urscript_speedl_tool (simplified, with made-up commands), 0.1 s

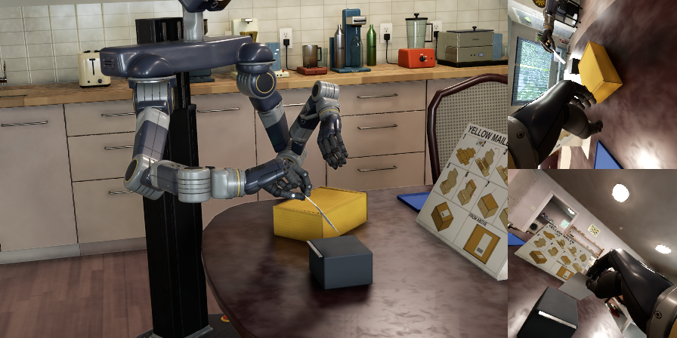R 87 417 1445, 75 64 16, 63 -77 13, 0, tips 15 42 123, 23 54 125, 6 54 124, -10 43 56, -22 42 51. L 231 484 1996, 43 87 -24, 48 0 88, 37, tips 15 -20 124, 21 -72 125, 4 -73 125, -13 -73 121, -28 -75 110. Base. Camera 1368, -1 24 97, 100 4 0

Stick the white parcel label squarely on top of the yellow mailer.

right: speedl(in_tool([0.000, 0.007, -0.007, 0.00, 0.00, 0.00]), a=5)
right: rq_move(255)
right: set_thumb([0.000, 0.000, 0.000])
right: set_index([0.000, 0.000, 0.000])
right: set_middle([0.000, 0.000, 0.000])
right: set_ring([0.000, 0.000, 0.000])
right: set_little([0.000, 0.000, 0.000])
left: speedl(in_tool([0.000, 0.000, 0.000, 0.00, 0.00, 0.00]), a=5)
left: rq_move(155)
left: set_thumb([0.000, 0.000, 0.000])
left: set_index([0.000, 0.000, 0.000])
left: set_middle([0.000, 0.000, 0.000])
left: set_ring([0.000, 0.000, 0.000])
left: set_little([0.000, 0.000, 0.000])
set_base([0.000, 0.000, 0.00])
